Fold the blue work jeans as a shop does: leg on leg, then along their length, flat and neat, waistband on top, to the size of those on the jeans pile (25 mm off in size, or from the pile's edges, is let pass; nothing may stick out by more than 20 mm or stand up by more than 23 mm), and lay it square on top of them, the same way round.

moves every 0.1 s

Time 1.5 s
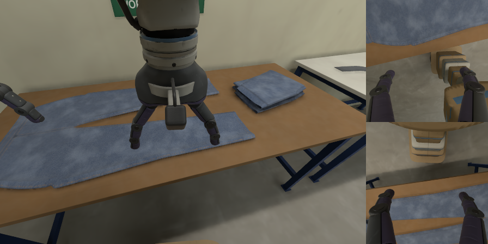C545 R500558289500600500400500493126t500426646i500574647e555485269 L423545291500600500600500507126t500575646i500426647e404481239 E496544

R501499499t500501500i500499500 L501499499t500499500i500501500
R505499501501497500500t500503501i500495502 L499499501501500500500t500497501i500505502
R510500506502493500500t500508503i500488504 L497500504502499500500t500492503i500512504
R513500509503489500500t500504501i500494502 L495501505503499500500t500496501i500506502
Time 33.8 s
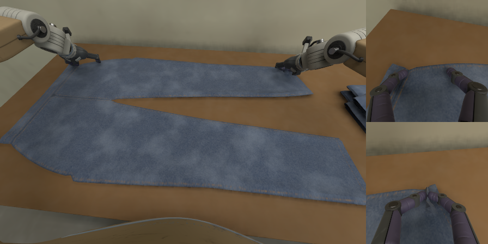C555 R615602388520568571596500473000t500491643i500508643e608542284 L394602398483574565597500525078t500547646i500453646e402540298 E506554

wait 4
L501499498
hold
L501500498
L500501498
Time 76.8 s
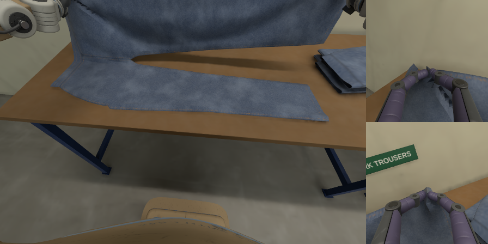C555 R621533389527507596591531472000t500491643i500507643e627523268 L398545413476507597592469526000t500511645i500495644e392530291 E506554

hold
hold
hold
hold
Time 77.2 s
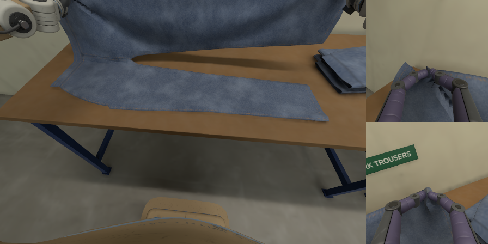C555 R621533389527507596591531472000t500491643i500507643e627523268 L398545413476507597592469526000t500511645i500495644e392530291 E506554

hold
hold
hold
hold
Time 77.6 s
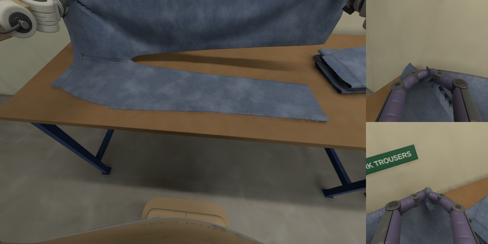C555 R621533389527507596591531472000t500491643i500507643e627523268 L398545413476507597592469526000t500511645i500495644e392530291 E506554

hold
hold
hold
hold
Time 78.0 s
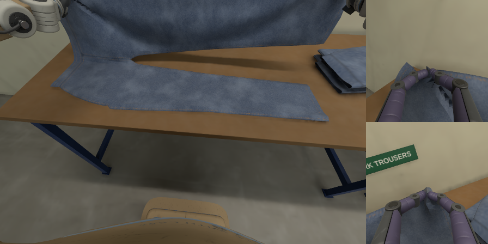C555 R621533389527507596591531472000t500491643i500507643e627523268 L398545413476507597592469526000t500511645i500495644e392530291 E506554

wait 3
E500499
E498484
E495459
E492435
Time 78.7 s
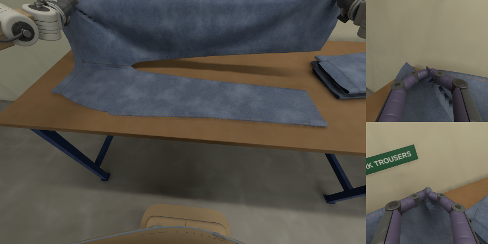C552 R620535389526507596591531473000t500491643i500507643e626525268 L397547412475507596591469526000t500511645i500495644e392532290 E505551

E492428
E493444
hold
hold
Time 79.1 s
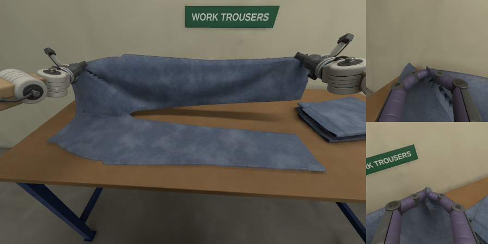C537 R614541391523507597592531476000t500491643i500507643e625531270 L390553406471507596590469529000t500511645i500495644e390538284 E503536

hold
hold
hold
hold
R503502495
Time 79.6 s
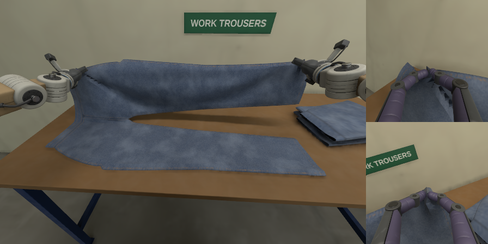C537 R614542391523507597592531476000t500491643i500507643e625531271 L390553406471507595590469530000t500511645i500495644e390538284 E503535

R502507493 L497499498501499500500
R502509492 L497499497
R502511491501500501500 L497500497
R503511490 L498500496501499499500
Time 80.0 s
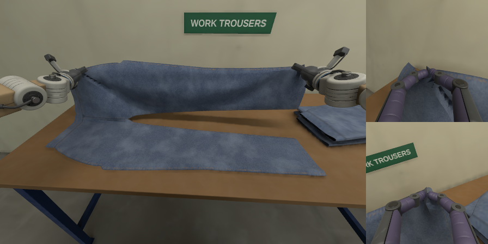C537 R614545389522507597592532477000t500491643i500507643e627533269 L390553406471507595590468530000t500511645i500495644e390539283 E503535

R502513489 L498500495
R502513488501501500500 L497500495
R502514488501501501500 L496501495501499499500
R502515488501501501500 L497502494
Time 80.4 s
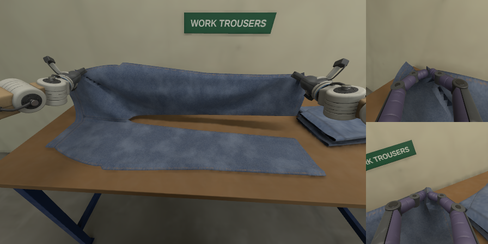C537 R614551385522506597591533477000t500491643i500507643e630536267 L390554404471506595589467530000t500511645i500495644e388539283 E503535

R502515487 L498502493
R502515487502500500500 L497502492501499500500
R502516486502500501500e504505496 L496502492502499499500
R502515486 L497503492
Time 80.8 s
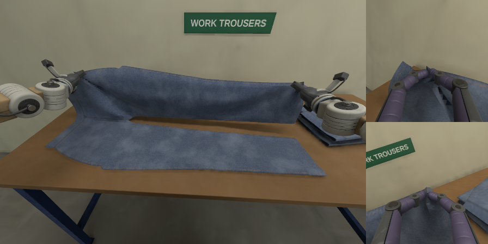C537 R613559379522505597591535478000t500491643i500507643e632538264 L390556401470505595589465529000t500511645i500495644e386540281 E503535

R502514486501501501500 L497503491501500499500e498500499
R503515486 L497503490502499499500
R502514486501501501500 L497503490
R502514486502501501500 L497504491501499499500
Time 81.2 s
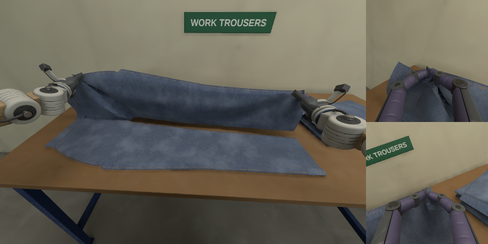C537 R613565374522504597590537478000t500491643i500507643e634540262 L389558398470504595588463529000t500511645i500495644e384540279 E503535

R502513486 L496504490
R502512486 L496505489501500499500
R502511486502501501500 L497505489502500499500
R502512487 L496507488502499499500
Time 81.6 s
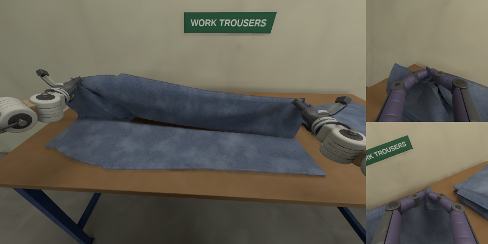C537 R613571369522503597590539478000t500491643i500507643e635543261 L389561394471502596588461528000t500511645i500495644e381541276 E503535

R502511487501500501500 L497507487
R502509488 L497507487501499499500
R503509488502501501500 L497506487
R502509488 L497507487
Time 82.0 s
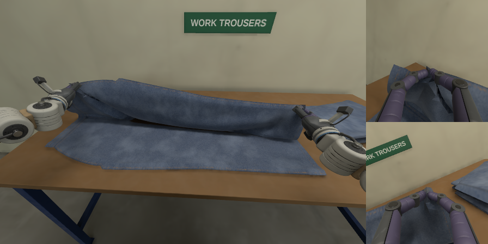C537 R613575364522502598589540479000t500491643i500507643e636546260 L389564389470502595587460528000t500511645i500495644e379542274 E503535

R502508489 L496507487502499499500
R503507490501501500500 L497506487
R503506490 L497506487
R502505491501501501500 L497506488501500500500
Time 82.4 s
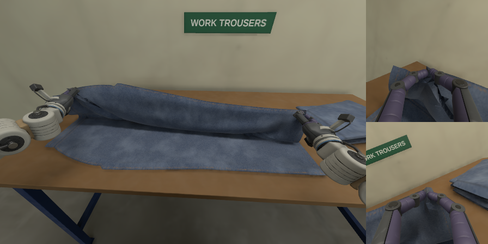C537 R613578361522501598589541480000t500491643i500507643e636548261 L389567384470501595587459528000t500511645i500495644e377544271 E503535

R502505492e497502505 L497506489
R502504492501501500500e495497506 L497505490501499499500
R502503493501501500500e495497507 L497504491
R503501495e497498506 L497502494
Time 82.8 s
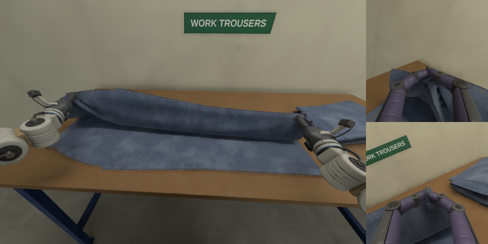C537 R612580359522500598589542480000t500491643i500507643e634548263 L388570380470500595586458527000t500511645i500495644e376545270 E503535

hold
hold
R502500497
hold
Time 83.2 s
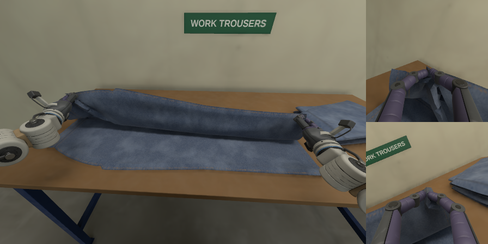C536 R612580359522500597589542480000t500491643i500507643e634548263 L388571380470500595586458527000t500511645i500495644e376545270 E503535

hold
hold
hold
hold
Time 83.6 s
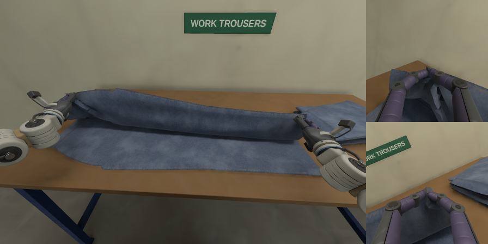C536 R612581359522500597589542480000t500491643i500507643e634548263 L388571380470500595586458527000t500511645i500495644e376545270 E503535

hold
R503499498501500501500 L499498499503499499500
R503498498502500501500 L499497499505498498500
R503497498503500501500 L498496500506496498500
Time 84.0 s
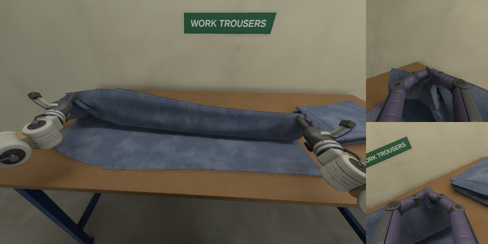C536 R612580359522499598588543481000t500491643i500507643e634548263 L389570381469497595586456526000t500511645i500495644e376546271 E503535

R502497498503500502500 L498496500507496497500
R502497499503500502500 L499497500508496496500
R503496499503499502500 L499496499509495496500
R503496499504499502500e501508498 L498496499509495496500
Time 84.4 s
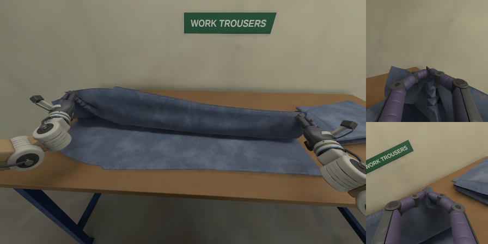C537 R612579359520495598587547485000t500491643i500507643e634549263 L389569381463488592581447526000t500511645i500495644e381548276 E503535

R503496498504499503500e502511497 L498495500510495496500
R502496498504499503500e500508500 L499495501511494495500
R502495499505499503500e500508499 L499495501511493495500
R503496499505499503500e500509499 L499495500511494495500
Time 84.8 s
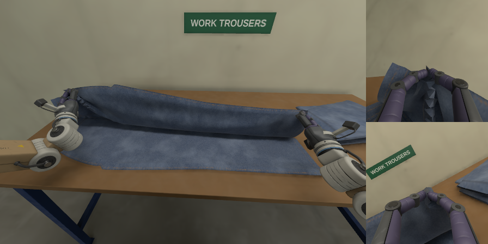C537 R612577360518490598585552490000t500491643i500507643e634552262 L389567382455477586575438523000t500510645i500495644e388552283 E503535

R503496499504499503500e500508499 L499494500511494495500
R502495499505499503500e499508500 L499494500512494494500
R503495499505499503500e498509501 L499494500512494494500
R503495499505499502500e498508501 L499495500512494495500
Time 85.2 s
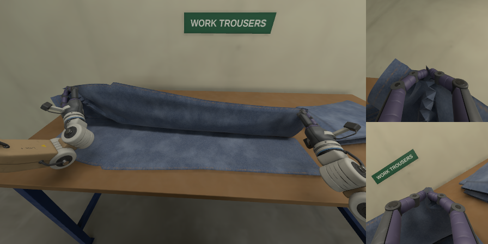C537 R612576360516484598583556496000t500491643i500507643e634556262 L389565383446467578568429517000t500510645i500495644e396557288 E503535

R503495499504499502500e499508500 L499495499511494495500
R502495499504499503500e499508500 L499495499511494495500
R502495498504500503500e498508501 L499494500510494495500
R502495498504500503500e498508501 L499494499509494495500
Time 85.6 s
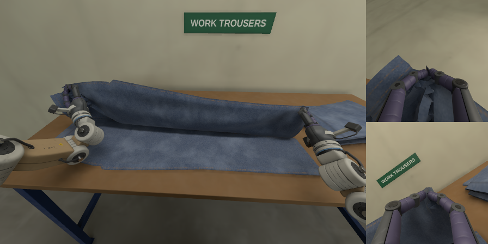C537 R612574361514480597580559500000t500491643i500507643e634558261 L389564383438460568562422511000t500510645i500495644e405563292 E503535

R503496498504499502500e498508501 L498495499509495495500
R503496499504499502500e498507501 L498495500509496496500
R503496499503500502500e499507499 L498495499508496497500
R502496498503500501500e498507500 L498495498506496497500
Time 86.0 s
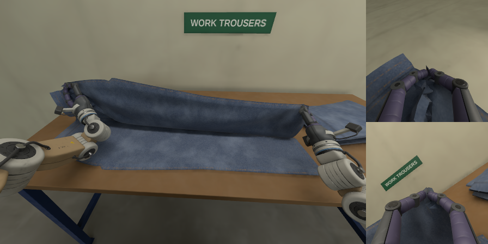C537 R612573361513476596578562505000t500491643i500507643e634561261 L389563384433456559558418505000t500510645i500494644e413568293 E503535

R502497497503500501500e498505501 L498496498505497497500
R503498498e498504502
Re499502501
R502497497
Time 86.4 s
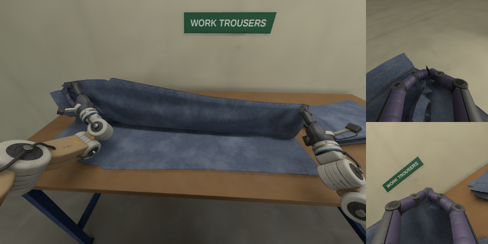C537 R612573361513474596578562506000t500491643i500507643e633562261 L389562384431456557556417503000t500510645i500494644e416569294 E503535

hold
hold
hold
hold
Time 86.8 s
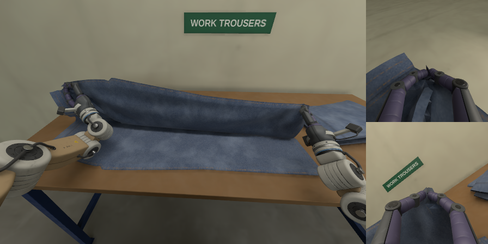C537 R612573361513474596578562506000t500491643i500507643e634562261 L389562384431456557556417503000t500510645i500494644e416569294 E503535

hold
hold
hold
L498497498e497492502
Le493482504
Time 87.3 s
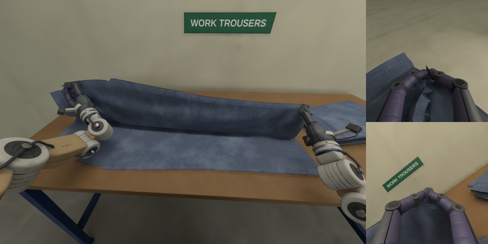C537 R612573361513474596578562506000t500491643i500507643e634562261 L389562384431455557556417503000t500510645i500494644e415568294 E503535

Le491478503
L496497497e492478503
Le494480502
Le495483500
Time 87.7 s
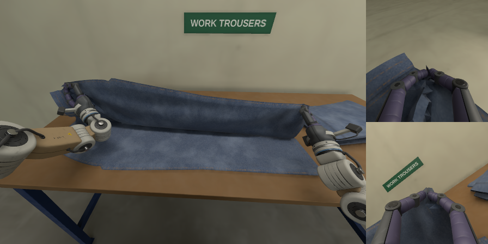C537 R612573361513474596578562506000t500491643i500507643e634562261 L389562384431455557556417503000t500510645i500494644e412558295 E503535

L497497497500499499500e497486501
Le499490501
hold
Le502495501
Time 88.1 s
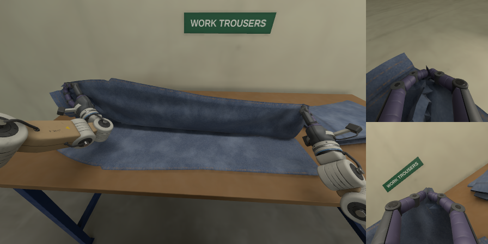C537 R612573361513474596578562506000t500491643i500507643e633562261 L389562383431455556556417503000t500510645i500494644e410553296 E503535

hold
Le507497503
hold
Le513503504
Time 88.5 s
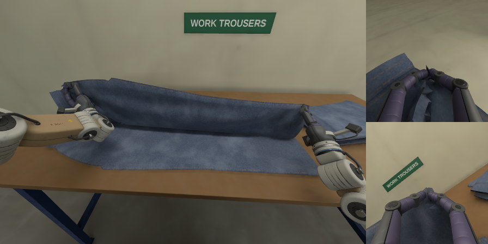C537 R612573361513474596578562506000t500491643i500507643e633562261 L389562383431455556556417503000t500510645i500494644e412550296 E503535

Le518505505
Le518505505
R502498497 L497499497e514505503
R502500496 L497502496498500499500e506503500
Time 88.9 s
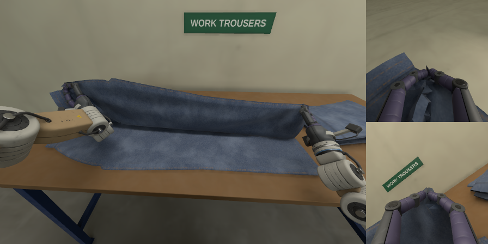C537 R612573361513474596578562506000t500491643i500507643e633562261 L389562383431455557556417503000t500510645i500494644e417551298 E503535

R502501496499501500500 L496502495497500499500
R502501495498500499500 L496502494497500500500
R502501495 L497503494498500500500
R502501495 L497503494498501500500
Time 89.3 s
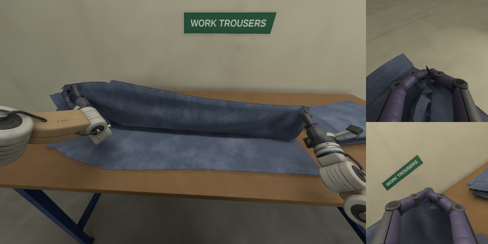C537 R612574360512476596578562506000t500491643i500507643e634562260 L389564382432458560556417506000t500510645i500494644e415550297 E503535

R502501496499501500500 L496503494497501499500
R502501496 L496503494497500499500
R501501495499500499500 L497503495497500500500
R501502495499500499500 L497503495497501500500
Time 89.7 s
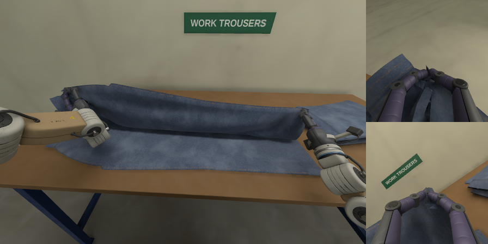C537 R612576359511478597579562505000t500491643i500507643e635562259 L389566380433461563556418509000t500510645i500494644e412549296 E503535

R502501496499501500500 L497502494497501500500
R502501496499501500500 L497503495497500500500
R502501495499500500500 L497503495498500500500
R502501495499500499500 L498503495498501500500
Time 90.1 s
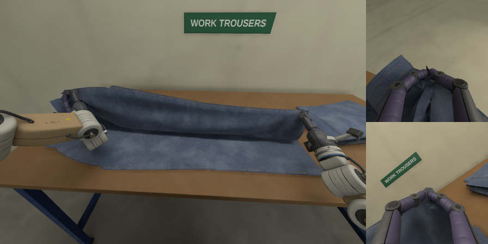C537 R612577359511480597579562504000t500491643i500507643e635562258 L389568379434463565556418511000t500510645i500494644e409549295 E503535

R502501495 L498503494497501500500
R502501496499501500500 L497503494497500500500
R502501496 L497503495497500500500
R502501495499500500500 L498503495497501500500
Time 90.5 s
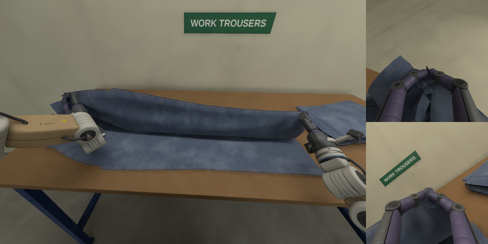C537 R612578358511481598579562503000t500491643i500507643e636562258 L389570377435466568557419514000t500510645i500494644e407549294 E503535

R502501495499500499500 L498503495497501499500
R502501496499500499500 L497503494497501499500
R501502496 L498503495497500500500
R501502495499501500500 L498503495497500500500
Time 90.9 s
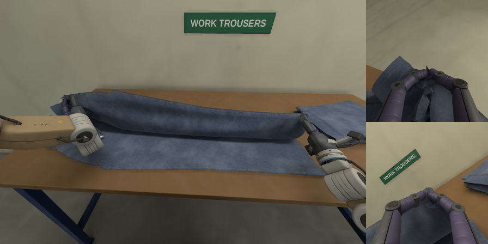C537 R611580357510483598579561503000t500491643i500507643e636562257 L389572376435469570556419516000t500510645i500494644e404548293 E503535

R502502495498501500500 L498504495497501500500
R502501496 L497503494498501500500
R502501496499500499500 L498503494497501500500
R502502496499500499500 L498504495497500500500
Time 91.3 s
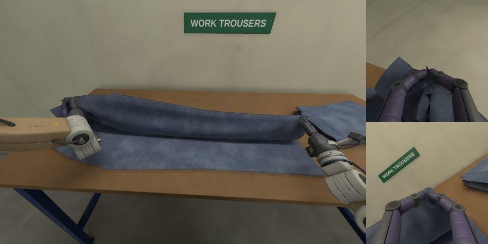C537 R612581356510485598580561501000t500491643i500507643e637562256 L389574374437472572557420518000t500510645i500494644e402548292 E503535

R502501495 L498504495497500500500
R501502495499500500500 L498504495497501500500
R501501495 L498503495497501500500
R502501496499501499500 L498503495497501500500
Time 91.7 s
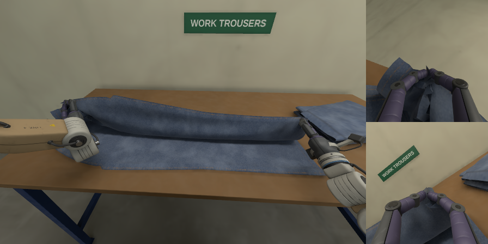C537 R611582355509486599579561501000t500491643i500507643e637562255 L388576373438474574557421520000t500510645i500494644e400548291 E503535

R502502496498501499500 L498504495497501500500
R501502496 L498504495497500500500
R502501495499500500500 L498503495497500499500
R502501495499500499500 L499504495497501499500
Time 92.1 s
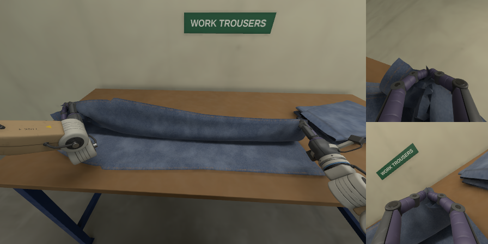C537 R611584354509489599580560500000t500491643i500507643e638561254 L388578372439478576557421523000t500510645i500494644e398548290 E503535

R502501496499500499500 L499504494497501500500
R501502496 L498503494497501500500
R501501496499500500500 L498503495497501500500
R501501495 L499504495497501500500
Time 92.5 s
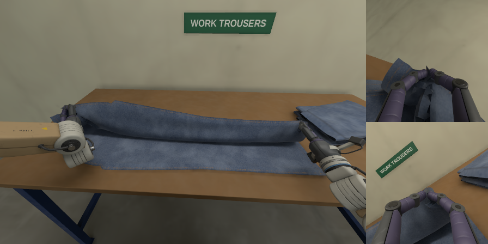C536 R611585353508490599580560499000t500491643i500507643e638561253 L388580370441481578558423525000t500510645i500494644e397547289 E503535

R501501495499501499500 L499503495497500500500
R501502496499501499500 L498503495497500500500
R502502496499500500500 L498504495497501500500
R502502496499500500500 L499504495498501500500
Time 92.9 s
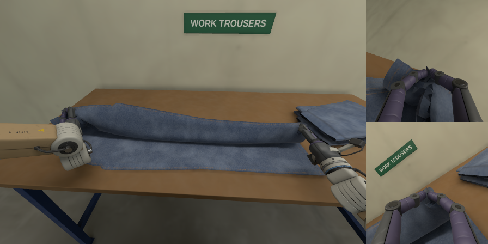C536 R611586352508492599581559499000t500491643i500507643e639561253 L388582368441484579558424528000t500510645i500494644e395547288 E503535

R501501496499500499500 L499503494498501500500
R501502496499500499500 L499503494497501500500
R501501495499500500500 L499503495497500500500
R501501495499500500500 L499504495497500500500
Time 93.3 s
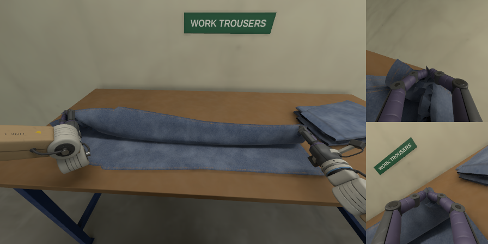C536 R611588351507494600581559498000t500491643i500507643e639561252 L388584367442487581559425530000t500510645i500494644e394547288 E503535

R501501496499500500500 L499504495497501500500
R501502496499500499500 L499503495497501500500
R502502496499501499500 L499503495497501500500
R501502496498501500500 L499503495497501500500
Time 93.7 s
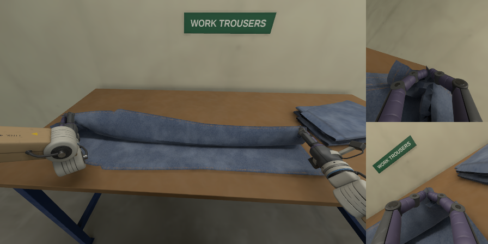C536 R611589351507495600581558497000t500491643i500507643e640561251 L388586365444490582559426532000t500510645i500494644e393546287 E503535

R501501496 L499502496497501499500
R501501495499500499500 L500502496
R502502495499500499500 L500503495498500500500
R502502496499500500500 L499503495497501500500
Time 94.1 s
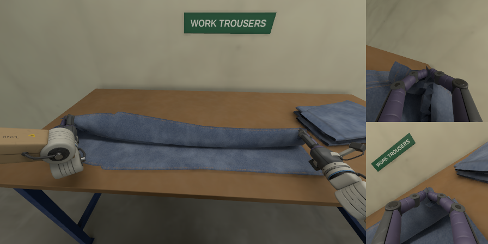C536 R611590350506498600582558496000t500491643i500507643e640561250 L388588364445494583560427534000t500510645i500494644e392546286 E503535

R501502496499500500500 L499502495497501500500
R501501496 L500502495497501500500
R501501496499500499500 L500503496497501500500t500472483i500535474
R501501496 L500502497t500469480i500538470
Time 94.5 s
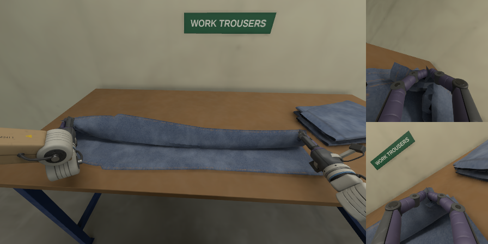C536 R611592349506499600582557496000t500491643i500507643e640561249 L388590362447498585560429536000t500510645i500494644e391545286 E503535

Lt500474485i500533477
Lt500479489i500526484
Lt500485493i500518490
Li500517491
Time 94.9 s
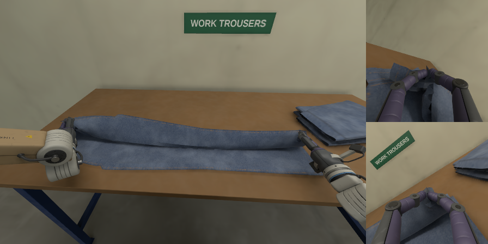C536 R611592349506500600582557496000t500491643i500507643e640561249 L388590362447498584560429536000t500511645i500494644e391545286 E503535

Lt500485493
Li500518491
L499498497
R502498497 L499498496
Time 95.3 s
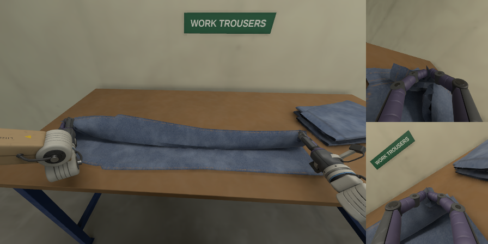C536 R611592349506500600582557496000t500491643i500507643e640561249 L388590362447498584560429536000t500511645i500494644e391545285 E503535

R502498495 L498498495
R503498495 L498498494
R503498495 L498498493t500481491i500523487
R503497494 L498498493t500478488i500527483
